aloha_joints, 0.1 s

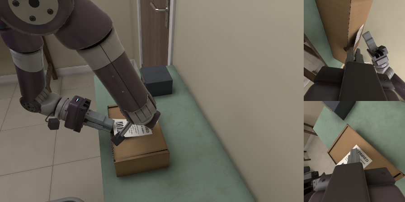R joints -9 57 37 65 -95 -36 63, 510 16 103, 15 62 -77, 77 -56 -31, 0. L joints -33 47 85 62 11 -84 101, 406 11 99, 87 -35 -35, 37 0 93, 9. Torso joints 849. Base. Camera 425 -486 596, 17 75 -64, 97 -23 -1
[-0.582, 0.827, 1.478, 1.085, 0.184, -1.462, 1.756, 0.09, -0.158, 0.987, 0.644, 1.138, -1.659, -0.636, 1.097, 0.00, 0.849, 0.000, 0.000, 0.000]

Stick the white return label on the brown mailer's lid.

[-0.379, 0.742, 1.543, 1.177, -0.061, -1.525, 1.715, 0.10, -0.168, 0.944, 0.723, 1.167, -1.568, -0.630, 0.993, 0.00, 0.849, 0.000, 0.000, 0.000]
